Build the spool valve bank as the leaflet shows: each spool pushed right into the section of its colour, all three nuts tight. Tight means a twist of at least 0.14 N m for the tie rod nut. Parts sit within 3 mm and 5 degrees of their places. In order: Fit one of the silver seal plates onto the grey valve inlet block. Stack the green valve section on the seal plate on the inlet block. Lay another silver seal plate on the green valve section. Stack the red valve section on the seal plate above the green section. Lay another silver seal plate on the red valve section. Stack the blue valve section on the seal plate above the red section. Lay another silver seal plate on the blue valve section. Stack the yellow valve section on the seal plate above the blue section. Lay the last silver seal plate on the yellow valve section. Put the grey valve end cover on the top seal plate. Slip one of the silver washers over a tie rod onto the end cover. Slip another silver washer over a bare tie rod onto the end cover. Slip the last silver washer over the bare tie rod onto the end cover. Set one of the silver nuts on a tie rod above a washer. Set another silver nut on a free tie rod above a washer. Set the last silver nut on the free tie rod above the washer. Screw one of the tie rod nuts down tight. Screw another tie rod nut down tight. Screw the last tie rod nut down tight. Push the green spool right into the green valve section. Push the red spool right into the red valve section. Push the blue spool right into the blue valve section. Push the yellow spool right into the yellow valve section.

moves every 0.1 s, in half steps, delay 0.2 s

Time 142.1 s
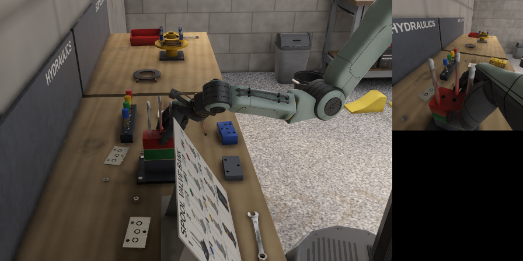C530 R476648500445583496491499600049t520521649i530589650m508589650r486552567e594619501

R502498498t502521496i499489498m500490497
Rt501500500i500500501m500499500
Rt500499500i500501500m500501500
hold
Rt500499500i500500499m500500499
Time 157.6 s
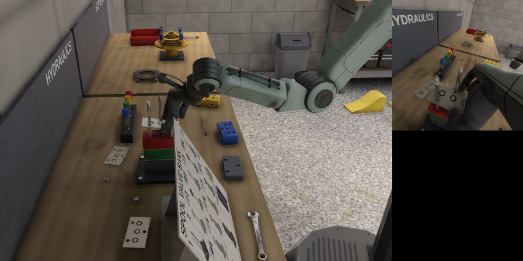C530 R477641500458591494494503600028t522524633i521589633m508554575r486552567e586612500

R500518502
hold
hold
hold
R500502502t501513496i502488496
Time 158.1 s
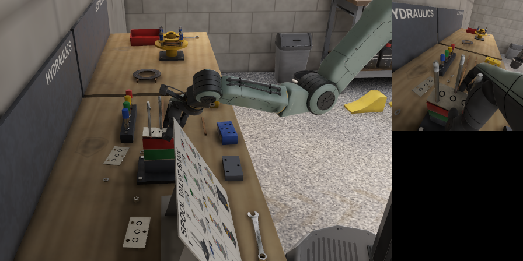C530 R477647500458590495494503600029t523524633i521589633m508554575r486552567e587614500

Rt499500500i500499500
Rt500499501i500500501
Rt499499502i499501502
Rt498499503i499502503
Ri499502504
Rt497498506i498505508
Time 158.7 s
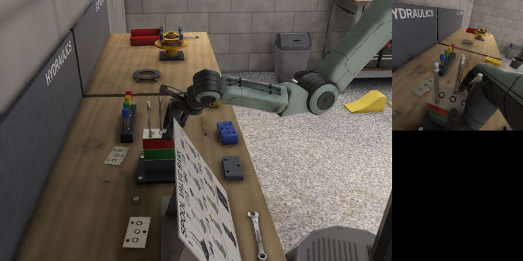C530 R477647500458590495494503600029t522523634i521589634m508554575r486552567e587614500

Rt499498506i499505508
Rt499498505i498508508
Ri500502502
R502490502i500499499
R509474504t501500499i500498497
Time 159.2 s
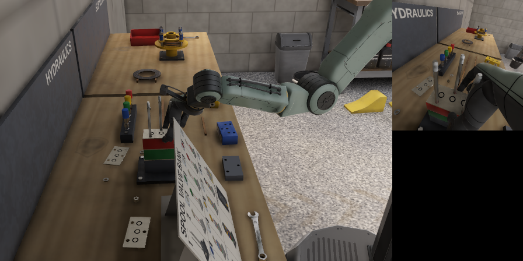C530 R477647500458590495494503600036t519519641i520594643m508554575r486552567e587614500

R522464504t502500499
R539464500t502499499i500500499m500500501r500499501
R548472495t501498499i500502500m500499507r500498505
R548482495t500497499r500497508
R535492497t499498499i500502500m500500507r500497508
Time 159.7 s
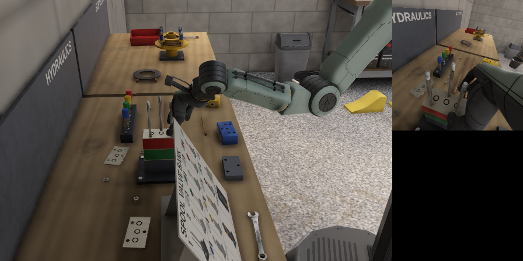C530 R482641501458590494494504600036t520519642i520594642m508554576r486552568e590616501

R515496499m500500507r500499506
Ri500501500m500500506r500500504
Rt500499500m500500504
Rm500500502r500500502
Rt500499501i500502501m500500502
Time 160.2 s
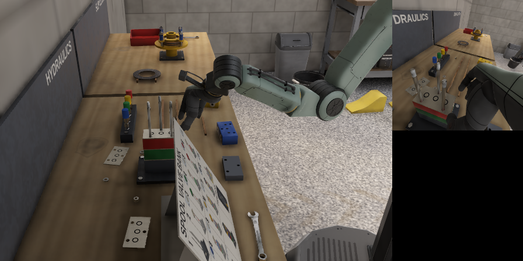C530 R490638500458591494494504600039t520516641i520596642m508553587r486549578e594619501

R502500500t501493504i502509505m499501514
Rt501484507i504519508m498512537
Rt496478506i507521506m499546554
Rt500480503i507514503m501569543
Ri507506501m502550520
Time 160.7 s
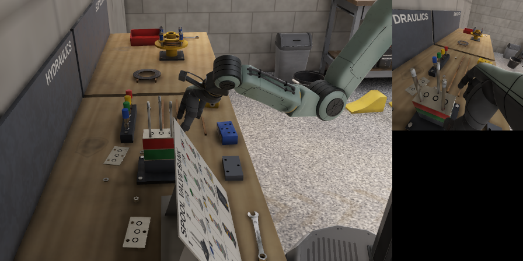C530 R490638500458591494494504600054t521508645i521607648m507554607r486549580e594619501

Rt502495499i504505499m502528502
Ri502503499m501511499
Rm500508500
hold
hold
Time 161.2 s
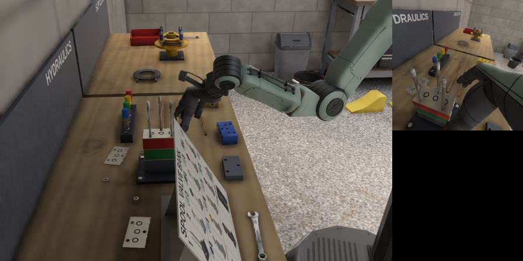C530 R490638500458591494494504600115t520488648i530623650m508622649r486549580e594619501

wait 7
R508506512500488502500t499508501i500497500m500496500
R517512528502476502500t499512501i500494500m500493500
R531518547501462504500t499513501i501492500m500490500
R540524563499452506500t500511500i501493499m500490500
R546528573499448506500t500511500i500493499m500489500
